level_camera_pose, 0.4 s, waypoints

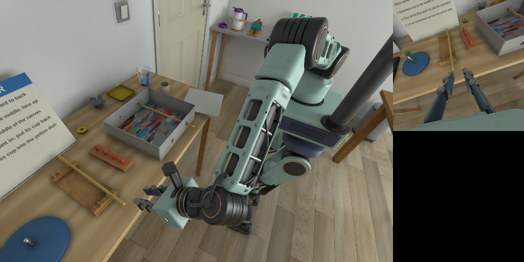R -95 533 263, -63 68 37, 51 0 86, 28. Base. Camera 641, 7 70 71, 100 -9 0
R476633316437568537551500586028 B500500500

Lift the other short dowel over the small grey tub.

R473642310439571536551501586028
